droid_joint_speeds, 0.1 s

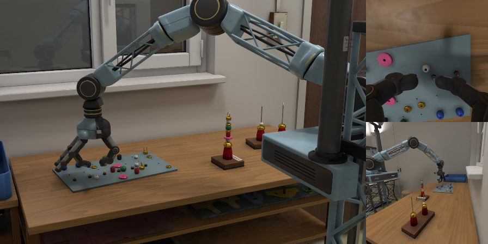R joints -32 60 24 71 -25 54 -24, 646 593 60, 0 1 -100, 11 99 1, 27, tips 0 -27 158, 30 125 157, 0 24 160, -30 123 159. Torso joints 484. Base. Camera -875 940 629, 88 -39 -26, -41 -91 0

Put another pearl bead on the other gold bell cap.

[-0.01, 0.12, -0.05, 0.02, -0.03, -0.14, 0.02, 0.82, 0.000, 0.000, 0.000, 0.000, 0.000, 0.000, 0.000, 0.000, 0.000, 0.000, 0.000, 0.000, 0.000, 0.000, 0.000, 0.00]
